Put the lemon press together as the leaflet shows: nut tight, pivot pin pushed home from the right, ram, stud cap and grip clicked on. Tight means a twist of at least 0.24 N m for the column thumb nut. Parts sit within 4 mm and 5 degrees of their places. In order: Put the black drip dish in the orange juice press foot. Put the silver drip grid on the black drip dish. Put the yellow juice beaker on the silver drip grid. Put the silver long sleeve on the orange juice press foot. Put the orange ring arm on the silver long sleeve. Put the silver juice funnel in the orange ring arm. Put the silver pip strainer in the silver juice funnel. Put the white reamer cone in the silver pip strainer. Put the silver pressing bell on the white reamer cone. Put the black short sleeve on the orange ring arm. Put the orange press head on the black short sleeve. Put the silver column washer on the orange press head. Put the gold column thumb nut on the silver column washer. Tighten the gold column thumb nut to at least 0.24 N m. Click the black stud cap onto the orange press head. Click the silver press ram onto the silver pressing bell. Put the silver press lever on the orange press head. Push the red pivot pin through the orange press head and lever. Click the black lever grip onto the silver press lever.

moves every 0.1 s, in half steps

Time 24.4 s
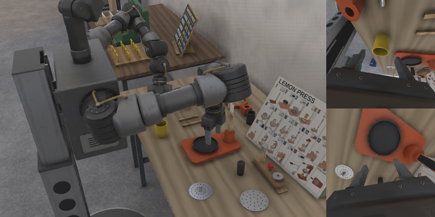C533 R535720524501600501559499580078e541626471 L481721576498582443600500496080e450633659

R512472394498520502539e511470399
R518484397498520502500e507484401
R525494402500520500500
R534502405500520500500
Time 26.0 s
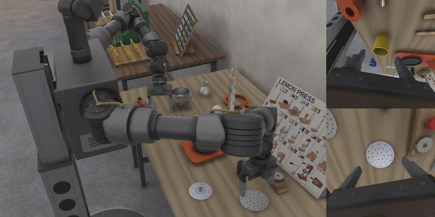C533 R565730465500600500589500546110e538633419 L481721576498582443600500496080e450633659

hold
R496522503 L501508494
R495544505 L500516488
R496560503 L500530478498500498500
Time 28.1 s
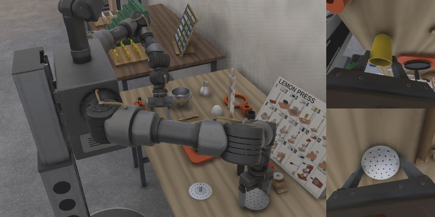C533 R564742465500600500588500547099e539640420 L481730566498582442600500496057e459641655

R500470502 L500472500
hold
R500498500 L500500500
hold
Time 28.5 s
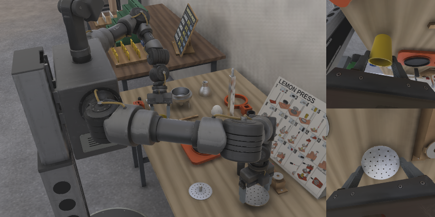C533 R564738465500600500588500547099e539638419 L481726566498582442600500496057e459638655

hold
hold
R492494510500502500500
R479488520
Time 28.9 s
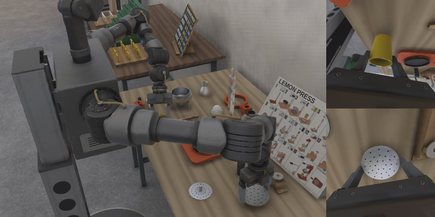C533 R564738466500600500588500547099e539638419 L481726566498582442600500496057e459638655

R462476537500502500500
R444466553500504500500
R434458564500506500500
R431456567500506500500
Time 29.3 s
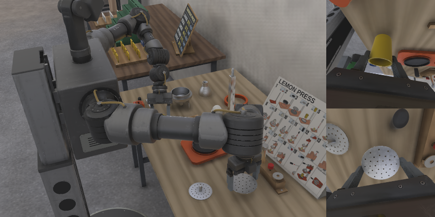C533 R553732476500600500590499544099e540635423 L481726566498582442600500496057e459638655

R433460571500504500500
R435466570498504502500e512474567
R442474575498506502500
R449482580500506500500
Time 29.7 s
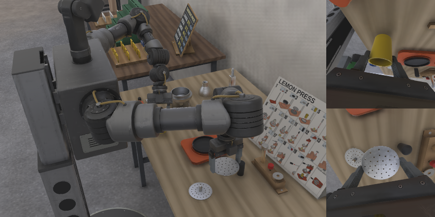C533 R540724491500600500591500541099e542630436 L481726566498582442600500496057e459638655

R456492583502506500500
R462500586
R471512590500504500500
R478520595500506500500
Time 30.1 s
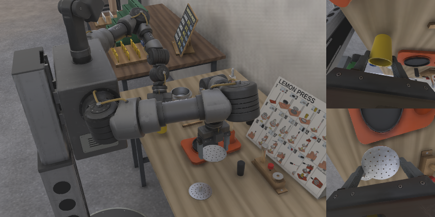C533 R532725512500600500593500537099e543632460 L481726566498582442600500496057e459638655

R483528598500506500500
R485532600502506500500e485526598
R488532595502504500500e480526593
R491530587500504500500e478526585
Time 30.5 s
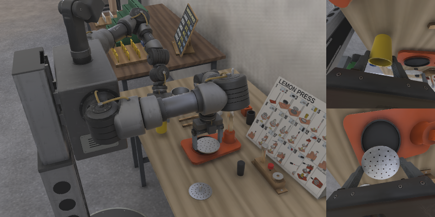C533 R529731530500600500594500533099e540637476 L481726566498582442600500496057e458638655

R493522566e483516564
R495514541502502500500
R499506518
hold
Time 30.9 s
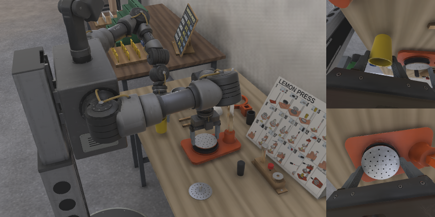C533 R528734540500600500595500532099e537639486 L481726566498582442600500496057e459638655

hold
hold
R500506498
R500514498
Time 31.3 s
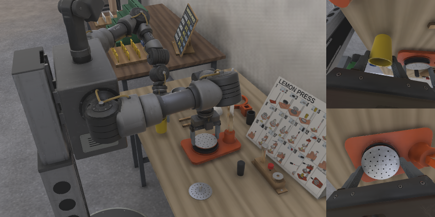C533 R528735540500600500595500532099e537640485 L481726566498582442600500496057e459638655

R499518496
R500516498500500498500
hold
R500502500
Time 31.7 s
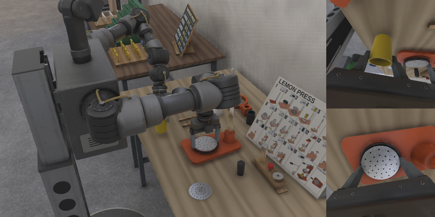C533 R528738539500600500595500532099e537642486 L481726566498582442600500496057e459638655

hold
hold
R500500500500500500511
hold
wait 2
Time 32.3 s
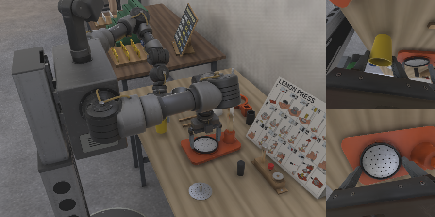C533 R528738539501600500595500532110e537642486 L481726566498582442600500496057e459638655

R500496498
R500480498
R500462498 L502498498
R494450489 L509494492
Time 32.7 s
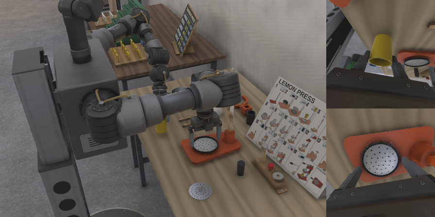C533 R528734539501600500595499532110e538639485 L481726566498582442600500496057e459638655

R487452474e504446479 L522488486500498500500
R477470449e508452466 L542480474
R468488424 L562470461500496500500
R465500415 L575466452500496500500
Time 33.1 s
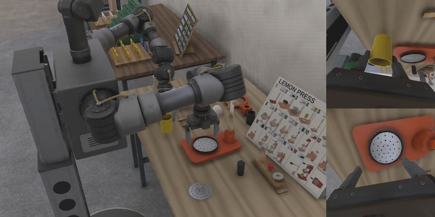C533 R524727530501600500595499532110e540631478 L489722561499581442600500498057e465635650

R464502413 L582470449500494500500
R464500421 L582478449500494500500
R467500431 L583488451500494500500e557490443
R477500449 L584498449500494498500e558500435
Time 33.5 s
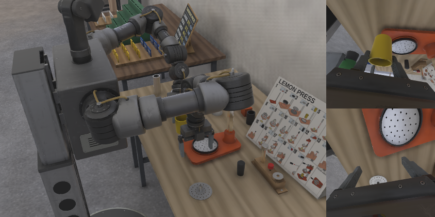C533 R516727513501600500595499532110e542631466 L507717551501582442600500501057e478632639

R486500468 L586508448e554508438
R493500485 L581516451500496500500e550520436
L574518457498494500500e542520440
L553514468
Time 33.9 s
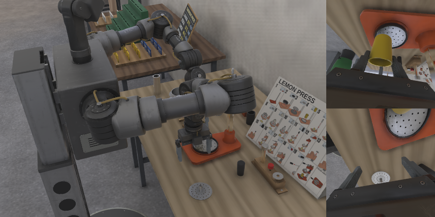C533 R514727508501600500595499532110e543631463 L524720540502581442600500505057e488635626

L533510480
L516504489
hold
hold
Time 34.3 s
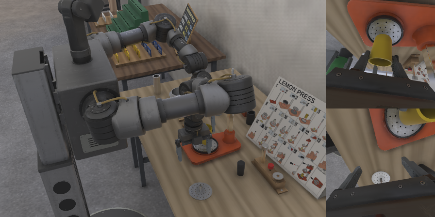C533 R514727509501600500595499532110e543631463 L528722537503581442600500505057e491637622

hold
hold
L498504502502498500500
L499510504
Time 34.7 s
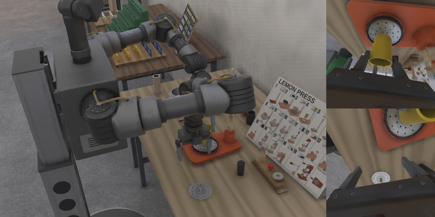C533 R514727509501600500595499532110e543631463 L528722538504582442600500506057e491637622

L500520502
L500528500
L500524500
L500514500
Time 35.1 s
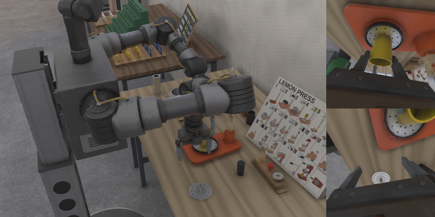C533 R514727509501600500595499532110e543631463 L528727538504582442600500506057e491640622

hold
hold
hold
L498502500500500500515
hold
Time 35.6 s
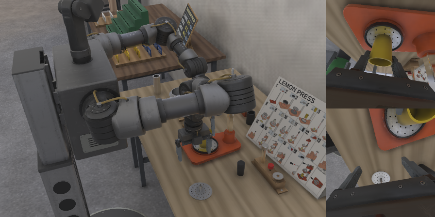C533 R514727509501600500595499532110e543631463 L528727538504582442600500506059e491641622

hold
L500500500
L500498500
L501490506
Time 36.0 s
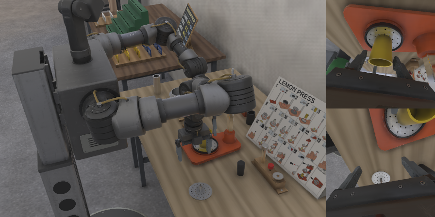C533 R514727509501600500595499532110e543631463 L528727538504582442600500506072e491641622

L500482512
L498468523
L496456533500500498500
L492450546501504494500
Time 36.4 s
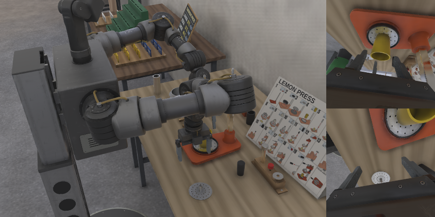C533 R514727509501600500595499532110e543631463 L528720543505582442600499506072e488636626

L485454555500510490494e464456547
L477466563501516484500e455462555
L469480568500522478500e446476562
L466488571501524473500e440484563
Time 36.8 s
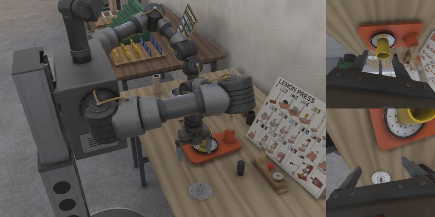C533 R514727509501600500595499532110e543631463 L522714557509581442599485494066e479629637

L466488573501526473500e437486560
L466488571503526473500e437488556
L466488571503526473500e432488555
L466488571503524473500e426490554
